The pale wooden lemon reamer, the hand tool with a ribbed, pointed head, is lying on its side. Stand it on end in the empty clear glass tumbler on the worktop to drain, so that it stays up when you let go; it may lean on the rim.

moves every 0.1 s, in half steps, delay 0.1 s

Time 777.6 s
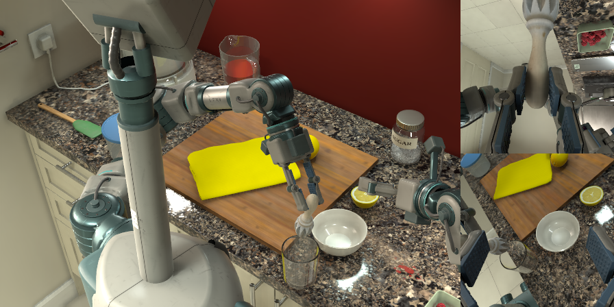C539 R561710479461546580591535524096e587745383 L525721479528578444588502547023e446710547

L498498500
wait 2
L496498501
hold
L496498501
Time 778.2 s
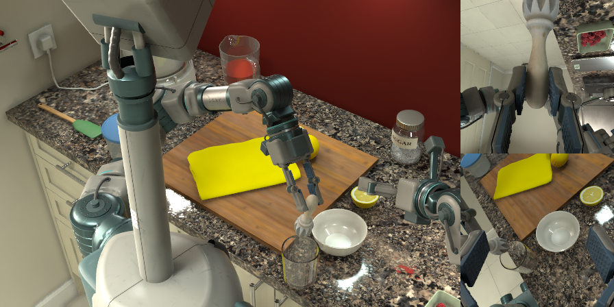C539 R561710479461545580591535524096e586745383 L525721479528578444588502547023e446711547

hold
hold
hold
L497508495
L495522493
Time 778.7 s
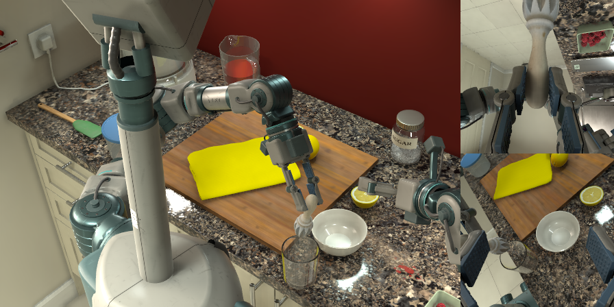C539 R561710479461545580591535524096e586745383 L525721479528578444588502547023e446711547

L495542495
L495556497
L495564497
L498562500
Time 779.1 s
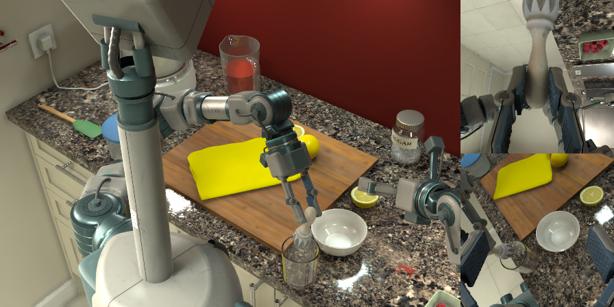C539 R561710479461546580591535524096e586745383 L524732478528578444589502547023e443717548

L498556500
L498546500
L498538500
L496528499
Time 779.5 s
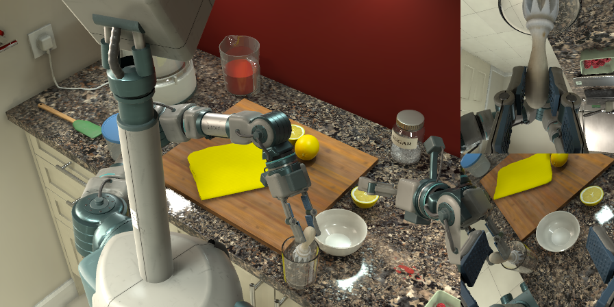C539 R561710479461546580591535524096e587745383 L524744478528578444589502546023e441723548

L496518499
L498510500500498500500
hold
hold
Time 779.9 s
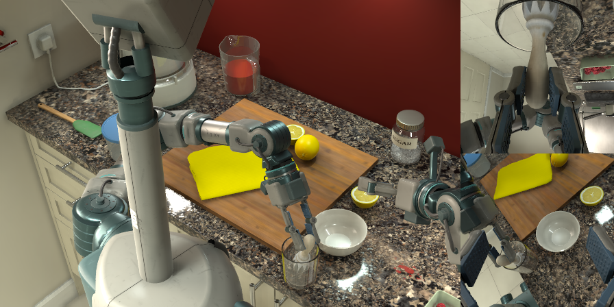C539 R561710479461545580591535524096e586745383 L524747478529577444588501547023e441725548

hold
L498498500500500500500
hold
L498498500
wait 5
L498498500500500500522
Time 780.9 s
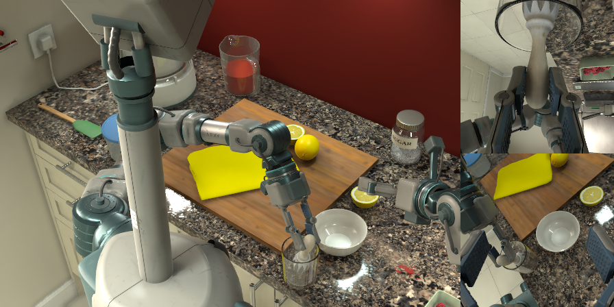C539 R561710479461545580591535524096e586745383 L524747478529577444588501547023e441724548

hold
hold
hold
L496494499500500500530
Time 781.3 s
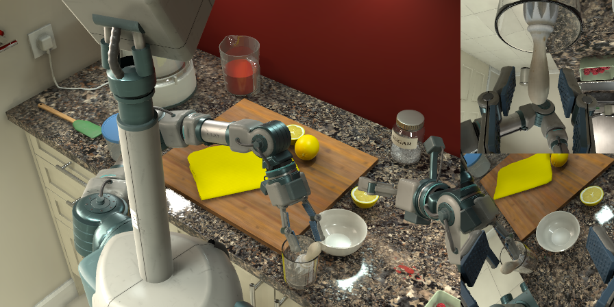C539 R561710479461546580591535524096e586745383 L524748478529577444588502547045e441725548

L495488503
L492480507
L489458514
L485436523
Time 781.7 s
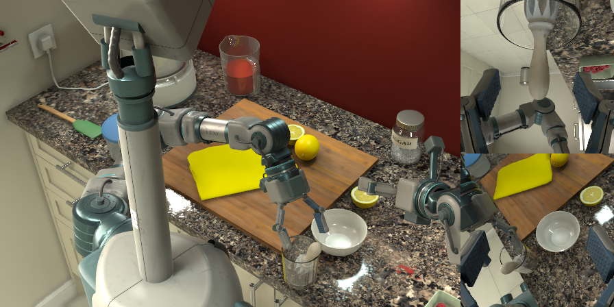C539 R561710479461545580591535524096e587745383 L523745480528578444588502547075e439722548

L482420529
L479412530
L479410532
L481412533
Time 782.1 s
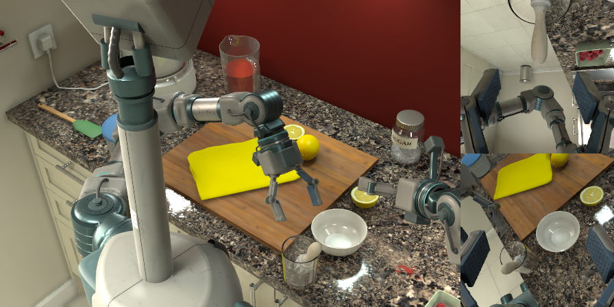C539 R561710479461545580591535524096e586745383 L520727487529578444588502547075e436714549

L482420529
L485432523
L488452516
L492470509
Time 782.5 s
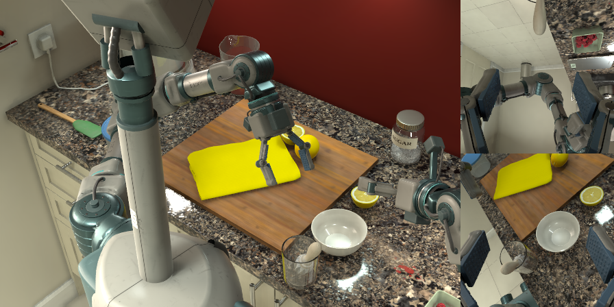C539 R561710479461545580591535524096e586745383 L516712493529578444588502547075e435708549

L496486501
hold
hold
L498498500500500498500
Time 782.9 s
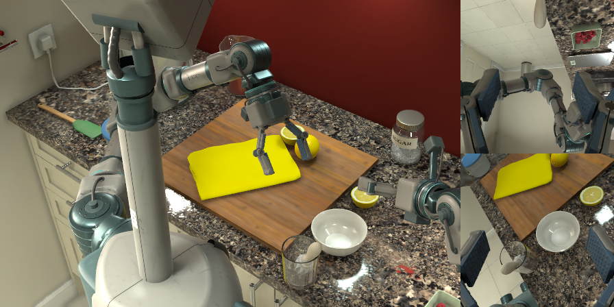C539 R561710479461546580591535524096e586745383 L516709494528578444588502547075e435707549

hold
hold
hold
hold
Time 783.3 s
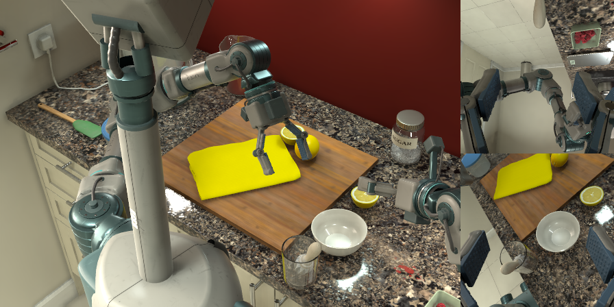C539 R561710479461546580591535524096e587745383 L516709494529578444588501547075e435707549

hold
hold
hold
hold
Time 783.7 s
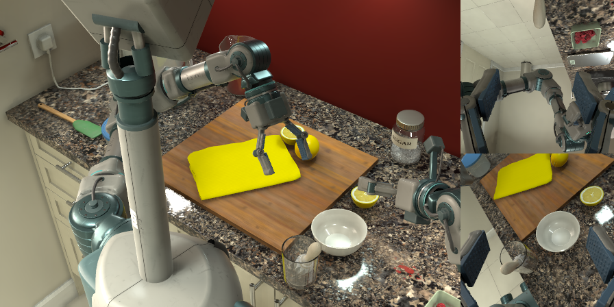C539 R561710479461546580591535524096e587745383 L516709494529578444588501547075e435707549

hold
hold
hold
hold
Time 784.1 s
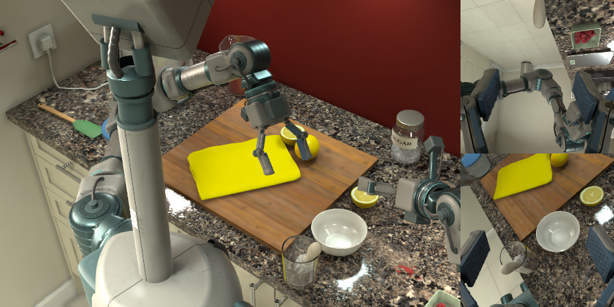C539 R561710479461546580591535524096e587745383 L516709494529578444588501547075e435707549

done
